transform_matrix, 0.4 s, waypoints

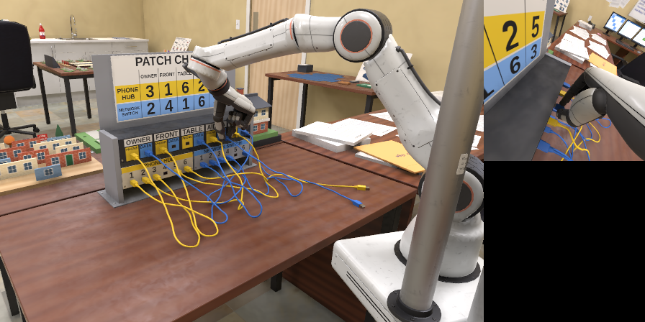R 656 331 155, 23 9 -97, 41 -91 1, 1, tips 21 50 177, 23 80 179, 10 64 88, -15 62 79, -31 59 72. Base. Camera -485 611 508, 90 -26 -36, -27 -96 2
matrix: 0.885 0.406 0.229 0.656 0.395 -0.914 0.092 0.331 0.247 0.009 -0.969 0.155; gripper: 0.001; thumb: 0.021 0.050 0.177; index: 0.023 0.080 0.179; middle: 0.010 0.064 0.088; ring: -0.015 0.062 0.079; little: -0.031 0.059 0.072
base: 0.000 0.000 0.000

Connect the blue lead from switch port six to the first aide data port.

matrix: 0.878 0.408 0.252 0.656 0.394 -0.913 0.107 0.331 0.273 0.006 -0.962 0.155; gripper: 0.000; thumb: 0.025 0.080 0.166; index: 0.028 0.048 0.165; middle: 0.009 0.064 0.088; ring: -0.015 0.062 0.078; little: -0.031 0.060 0.072
